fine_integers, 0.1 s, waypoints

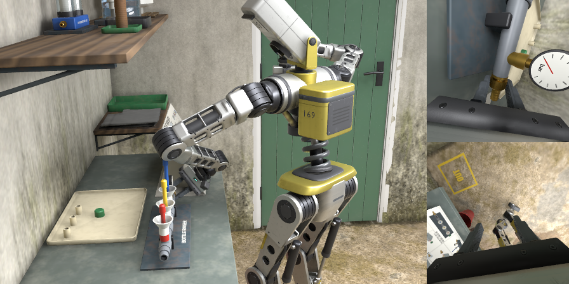R 327 -261 1088, 0 0 -100, -72 -69 0, 66. L 321 369 827, 50 66 -56, 36 43 83, 33. Base. Camera -946 1242 1529, 72 -62 -32, -66 -75 -3
32679,-26051,108764,-28868,12326,48,6590,32096,36894,82712,8385,24034,12942,3251,0,0,0

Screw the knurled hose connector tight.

32667,-26054,108764,-28940,12256,-37,6672,32159,36958,82717,8939,25443,10970,125,48,-1,0
